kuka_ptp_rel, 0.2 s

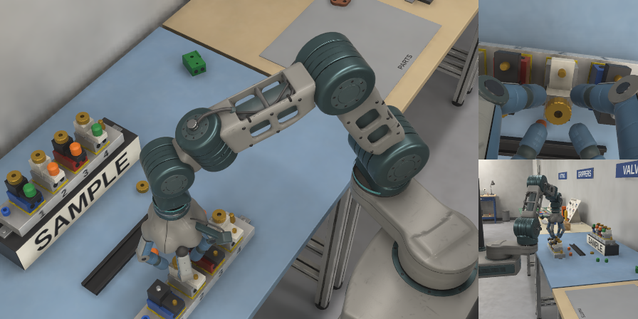R joints 20 -77 23 93 0 64 5, 437 289 109, 0 0 -100, 61 79 0, 40, tips 0 -29 157, 30 0 157, 0 29 157, -30 0 158. Torso joints 576. Base. Camera -19 742 1149, 37 -52 -77, -82 -57 0

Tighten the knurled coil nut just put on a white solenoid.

PTP_REL {A1 0.12, A2 0.02, A3 0.01, A4 0.00, A5 -0.35, A6 -0.06, A7 -25.50}
